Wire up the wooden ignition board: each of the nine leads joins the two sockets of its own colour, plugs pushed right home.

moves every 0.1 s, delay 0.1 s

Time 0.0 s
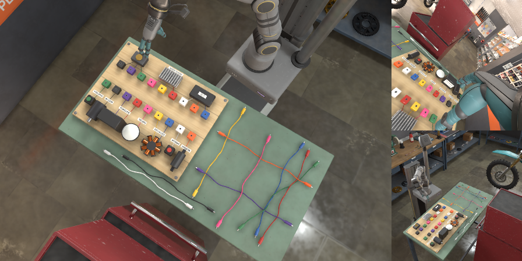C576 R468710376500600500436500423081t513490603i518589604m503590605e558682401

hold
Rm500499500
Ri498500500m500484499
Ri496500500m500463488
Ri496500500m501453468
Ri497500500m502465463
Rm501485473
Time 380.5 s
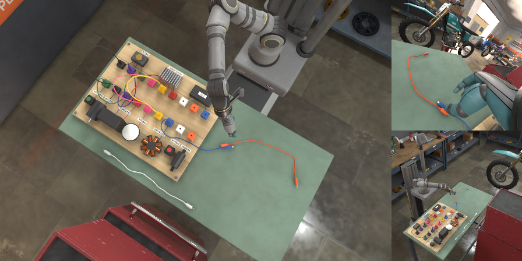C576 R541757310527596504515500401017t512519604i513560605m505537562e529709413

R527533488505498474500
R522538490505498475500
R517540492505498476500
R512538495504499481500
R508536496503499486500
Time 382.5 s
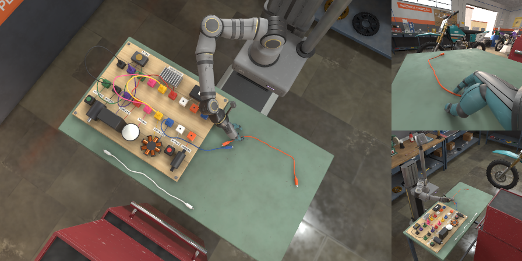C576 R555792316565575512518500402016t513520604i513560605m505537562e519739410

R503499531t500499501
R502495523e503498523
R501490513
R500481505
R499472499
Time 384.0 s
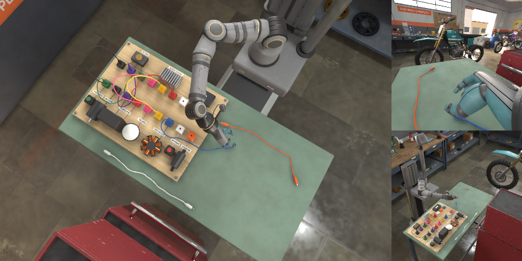C576 R540768302566574512518500402016t513519604i513560605m505537562e521732400

R493497489
R496497494
hold
R499499499
hold
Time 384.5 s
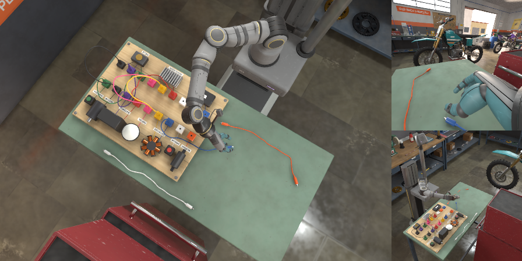C576 R538767299566575512518500402016t513519604i513560605m505537562e522733394

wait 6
R500510500500500499500
R499522500501501498500
R499536501501502497500
R498543501501502496500
R499544501501502496500
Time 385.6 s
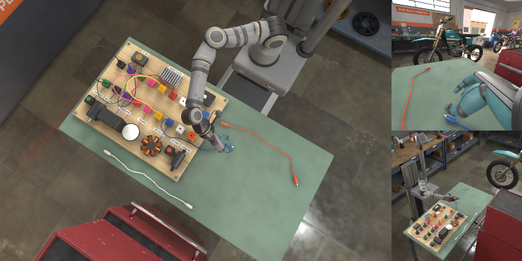C576 R538772299567573512517500402016t513519604i513560605m505537562e521735394

R499540501
R500533500
R499527500
R499521500500501500500
R500516500
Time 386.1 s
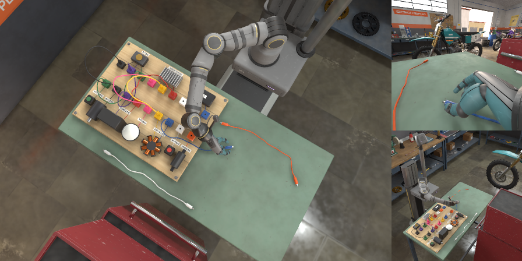C576 R537788299570571511516500401016t513519604i513560605m505537562e521743393

hold
hold
hold
hold
hold
R499503501
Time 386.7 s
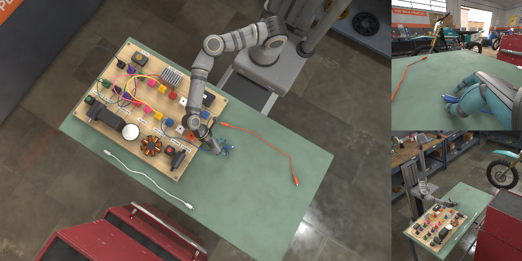C576 R537792299570571511515500401016t513519604i513560605m505537562e521745393

R499505501t500502500i500498500
R498505501t500504500i500496500
R499503501i500496500
Rt499504500i499495500
Rt499504500
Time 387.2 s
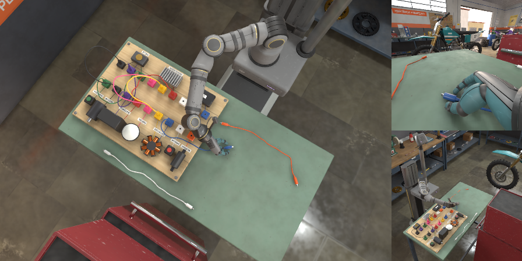C576 R537793299570571510515500401013t514522604i513558606m505537562e521746393

Ri500494500
Rt499503500i500493499
Rt499504500i500492499
Ri500493499
Rt499504500i500495500
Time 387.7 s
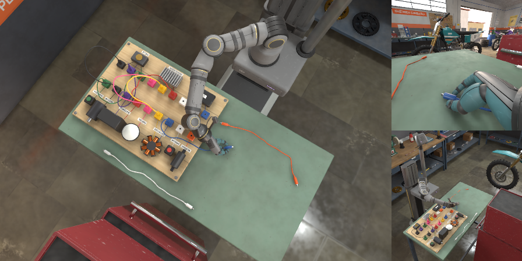C576 R537793299570571510515500401005t514527605i513552605m505537562e521746393

Rt499505500i501495500
Rt499503499i500496499
Rt500511496i502489496m500500498
Rt501518493i503482492m500500497
Rt501520492i503481491
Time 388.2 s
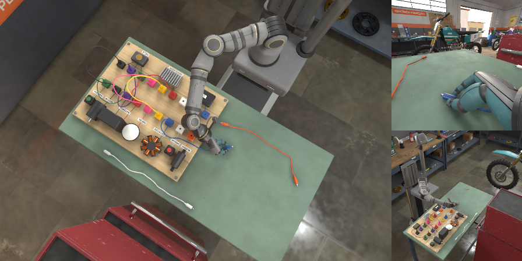C576 R537793299570571510515500401002t514529604i514549605m505537561e521746393

Rt501520492i504480491m500500497
Ri502481491
Rm500500497
hold
hold
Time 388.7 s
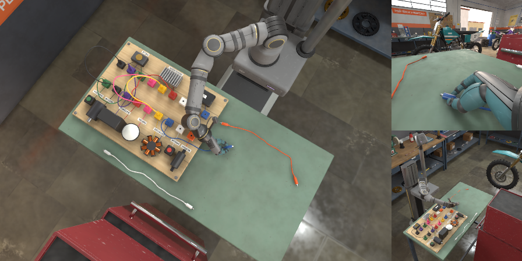C576 R537793299570571511515500401001t515529604i515549605m505537557e521746393

R500497500m500500498e500502502
R500491500
R500482500
R500473500499501502500t501513495i500486494m500501498
R501469500499504507500t502508498i500491497
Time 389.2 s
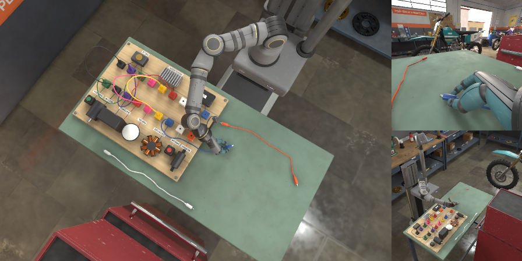C576 R537790299570571511515500401001t513530604i515549605m505537554e521745393

R501468501498508513500
R502470502498511518500
R501470503498513520500i501491497
R501471504499513521500
R500472505499513521500
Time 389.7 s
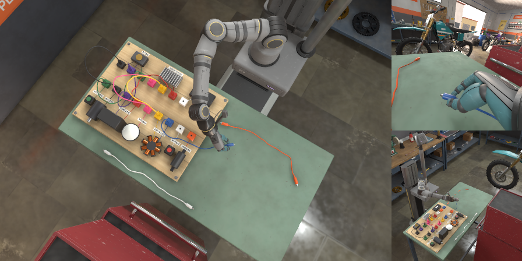C576 R537778299555583502503500400002t514529605i514549605m505538553e521731400

R498473508500513521500
R497475510501514521500e529442515
R494478513502514521500
R493482516503513521500t501511496i501490496
R490486518504513521500t501510497i501491497
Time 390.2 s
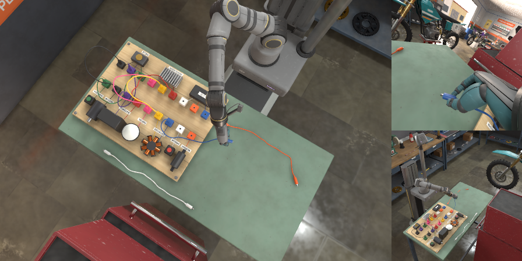C576 R535769303529596495484500401002t514529605i514549605m505538553e530708406

R489489520505513521500
R488492521505513521500
R488494521506513521500t501509497
R487497522507513521500
R487498521508514520500
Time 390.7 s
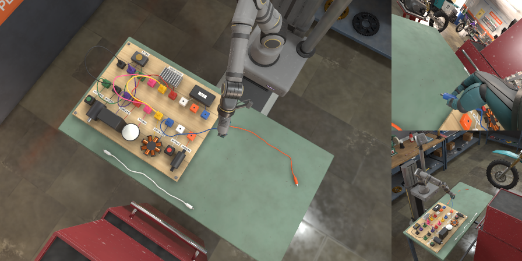C576 R530765311500600500467500406002t514529604i513549605m505538553e550689407

R487498521509514520500
R487498521509514520500t502510497i502489496
R486498521510513520500t501509498i501490497
R486499521510513519500t501511497i502488496
R486500520511513518500t501513495i502487495
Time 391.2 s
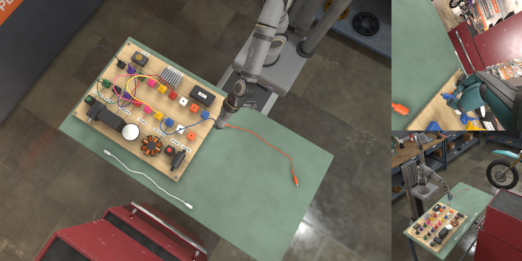C576 R524765320475596515450500413002t514529605i513549605m505538553e570681402

R485501520512514518500t501511496i502489496
R485502520513514518500i502490496
R485504519513513518500t501510497
R486507519514513517500t501509497i501491497
R487511517514513516500t501510497i501490497
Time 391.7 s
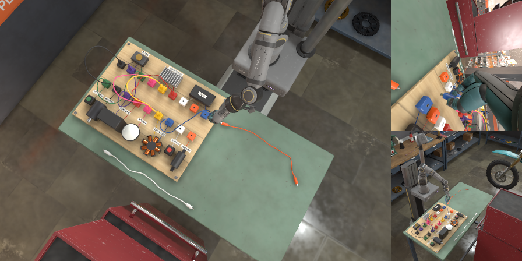C576 R518765329458583537435501424002t514529604i514549605m505538553e568682398

R489518514511511513500t501509497i501491497e470516478
R491523511508507510500
R494522507505504506500
R497517504
R499511501
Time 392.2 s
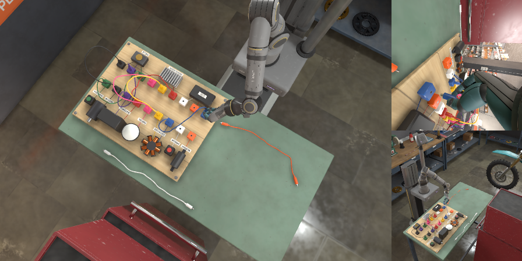C576 R515772334452570552426500432002t514529604i513549605m505538553e558687391

R500507501
R500504500
hold
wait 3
R499503501499500500500
R499505501
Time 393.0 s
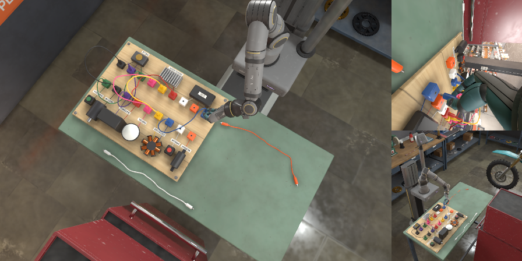C576 R515774334452570553426500433002t514529604i513549605m505538553e556689389

R499508501
R499508500499500500500
R500507500
R500507500
R500506501
